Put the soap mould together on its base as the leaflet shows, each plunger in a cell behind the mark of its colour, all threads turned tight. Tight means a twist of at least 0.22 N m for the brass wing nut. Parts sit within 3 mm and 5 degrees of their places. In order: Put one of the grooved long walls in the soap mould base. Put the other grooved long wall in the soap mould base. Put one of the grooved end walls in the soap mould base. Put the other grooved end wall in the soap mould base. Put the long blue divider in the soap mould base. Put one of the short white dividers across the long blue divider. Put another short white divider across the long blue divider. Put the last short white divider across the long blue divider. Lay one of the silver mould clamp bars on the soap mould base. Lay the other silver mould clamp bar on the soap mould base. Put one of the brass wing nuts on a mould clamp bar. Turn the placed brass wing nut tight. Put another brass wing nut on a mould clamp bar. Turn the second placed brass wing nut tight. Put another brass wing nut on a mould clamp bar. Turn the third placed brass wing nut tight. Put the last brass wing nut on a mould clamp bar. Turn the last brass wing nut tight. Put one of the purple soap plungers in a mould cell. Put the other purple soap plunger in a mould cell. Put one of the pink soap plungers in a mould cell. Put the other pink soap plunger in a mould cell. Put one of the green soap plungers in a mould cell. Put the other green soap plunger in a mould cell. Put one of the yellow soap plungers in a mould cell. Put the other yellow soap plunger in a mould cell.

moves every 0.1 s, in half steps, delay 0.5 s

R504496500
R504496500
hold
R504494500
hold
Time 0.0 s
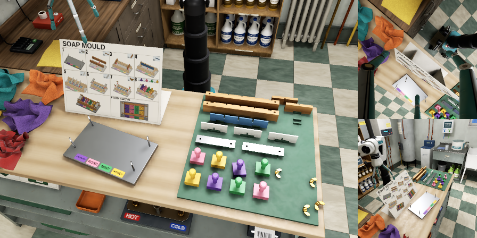C550 R396647492500600500600500492175t500404700i583548700m417548700e362595571

R504494500
R504494500
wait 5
R507494499
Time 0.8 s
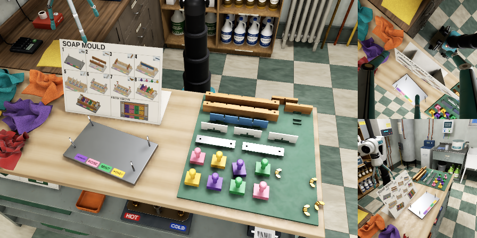C550 R396647492500600500600500492175t500404700i583548700m417548700e362596571

R509494500
hold
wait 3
B500500506
B501501519
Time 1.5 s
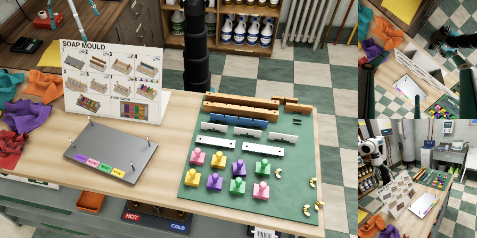C550 R396646492500600500600500492175t500404700i583548700m417548700e362596570

R505496498 B502502535
B503504549
B504504560
B504504567
B504504570
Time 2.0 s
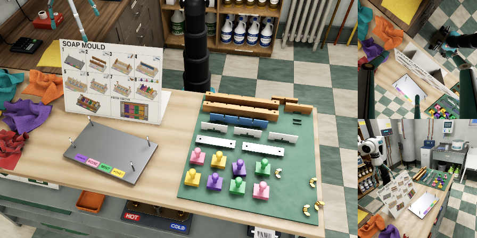C550 R397646492500600500600500492175t500404700i583548700m417548700e362597569

B504505567
B504504559
B503503547
B502502533
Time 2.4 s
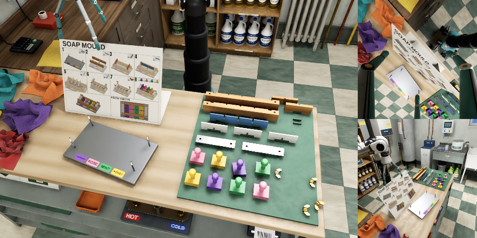C550 R410646476500600500600500506175t500404700i583548700m417548700e365598547

B501501516
B501500511
B502500520
B504500536
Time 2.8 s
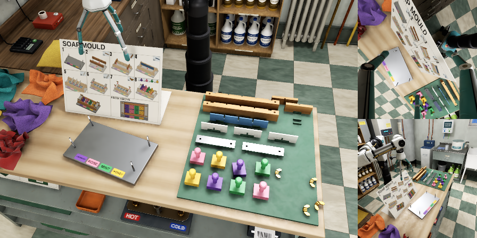C550 R433646457500600500597500525175t500404700i583548700m417548700e374598518

B505500550
B507501561
B508501568
B508501569
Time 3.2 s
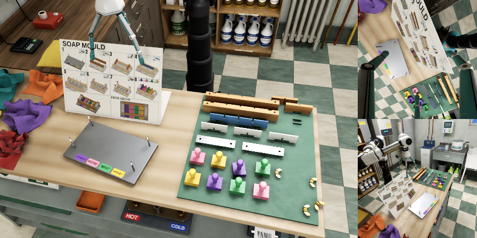C550 R441646451500600500595500532175t500404700i583548700m417548700e378597509

B507500565
B507500557
B505500545
B503500530
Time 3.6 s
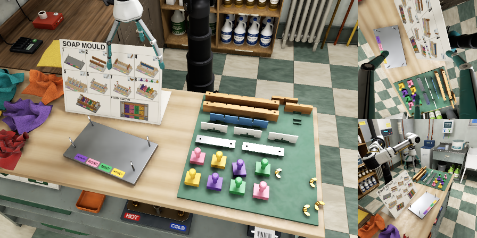C550 R459646440500600500590500544175t500404700i583548700m417548700e389597489

hold
hold
hold
Rt500504499i495497500m505497500 B500500500
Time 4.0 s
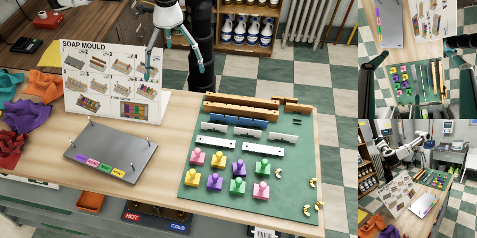C550 R486646430500600500579500561175t500404700i583548700m417548700e408598463

Rt500520505i480489506m520489506
Rt500524506i480488506m520488506
R503496503t500524505i482490504m518490504
Rt500524503i490494501m510494501
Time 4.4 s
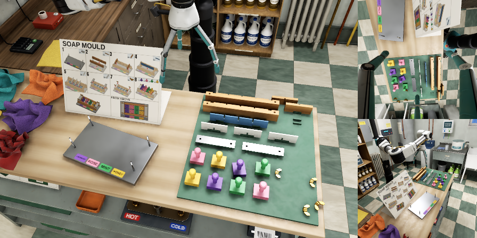C550 R494646428500600500576500565175t500404700i583548700m417548700e413597458

Rt500523501i493496499m507496499
Rt500517500i494497499m506496499
Rt500512499i494496499m506496499
Rt500509498i493496499m507496499
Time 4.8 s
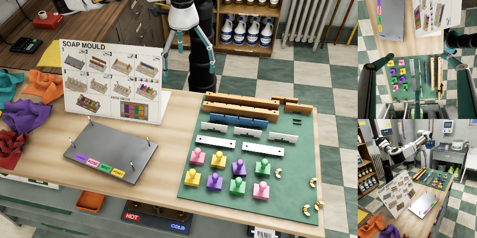C550 R494646428500600500576500565140t500423704i566538705m434538705e414597457

Rt500508497i493496498m507497498
Rt500507497i494497498m506497498
Rt500508497i494497498m506497498
Rt500508497i494496498m506496498
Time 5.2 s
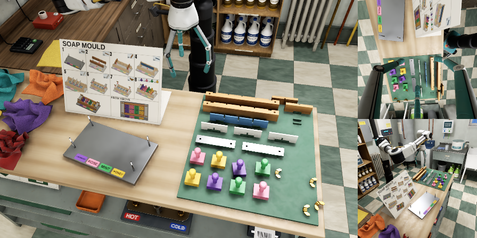C550 R493646428500600500576500565101t500453706i554531705m446531705e413597458

Rt500506497i494496497m506496497
R506498502i496498498
R511504505500498500500
R523516508500494500500
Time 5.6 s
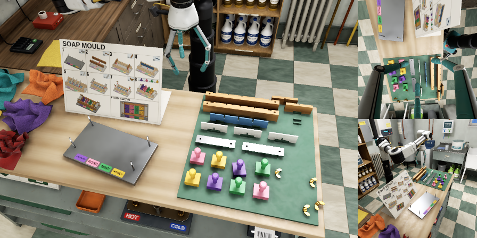C550 R493646428500600500576500565079t500465703i544526703m456526703e413597458

R542536514500486500500
R559556519499480502500e544576469
R582580527499472502500e555578465
R598596532500468500500e566572463
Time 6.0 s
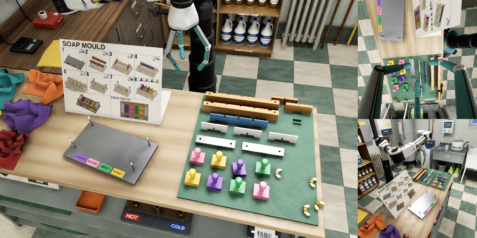C550 R493646428500600500576500565061t500473699i537521699m463521699e413597458

R609606536500464500500e572570464
R614612539500462500500e576566465
R614614539498460499500
R614616539498460499500
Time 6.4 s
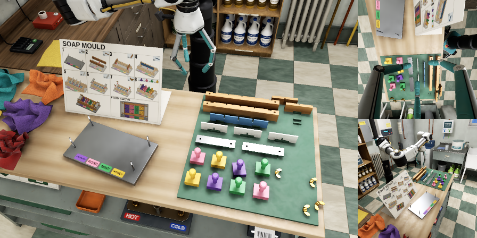C550 R498651429500600500572500569061t500474699i537521699m463521699e418606454

R612616538499460497500
R608614538499462497500
R595610533499466497500
R577604529498472499500
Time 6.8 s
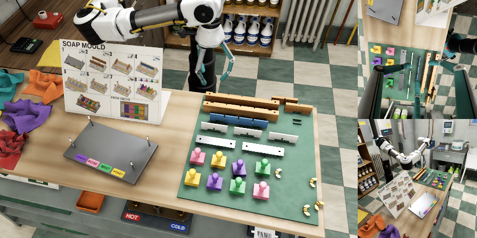C550 R514668433499600501558500581061t500474699i537521699m463521699e431618447

R554590521498482499500
R535574515498488499500
R518552508
R508534506
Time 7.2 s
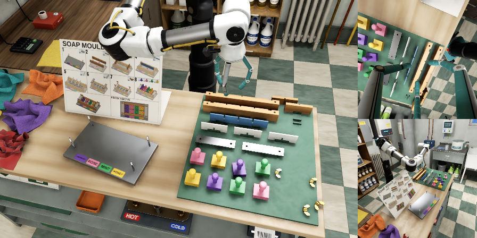C550 R532687439500600500539500592061t500474699i537521699m463521699e446631444

R503518503
hold
hold
hold
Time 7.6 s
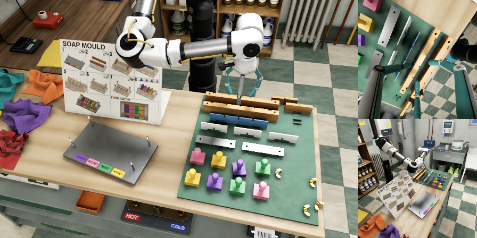C550 R542702442499600500527500596061t500474699i537521699m463521699e455640445

hold
hold
hold
R498498504
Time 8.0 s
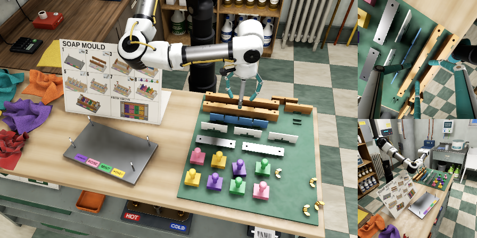C550 R543707442500600500526500597061t500474699i537521699m463521699e455642445

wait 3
R500504504
R503512503
R503526503
R503536503
R502540505
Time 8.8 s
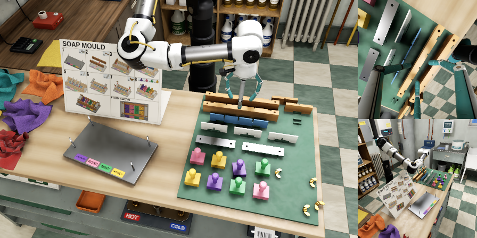C550 R543707442500600500526500597061t500474699i537521699m463521699e455642446

R502540505
R501532503
R499524502500500500500
hold
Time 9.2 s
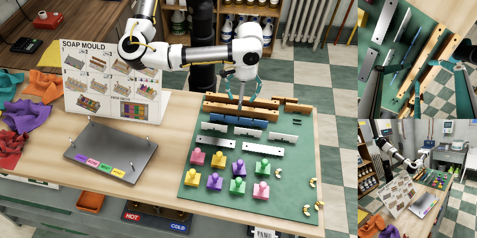C550 R543710442500600500526500597061t500474699i537521699m463521699e455642446

hold
hold
hold
Rt500506501i492495500m508496500
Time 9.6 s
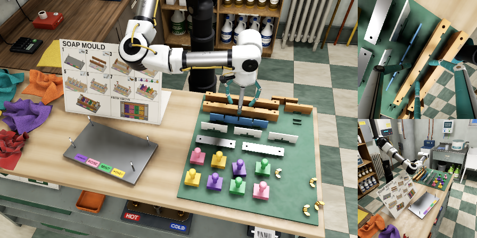C550 R544716443500600500526500597061t500474699i537521699m463521699e455645447

Rt500504502
Rt500505501
R501498503t500507500
Rt500508500
Rt500508499
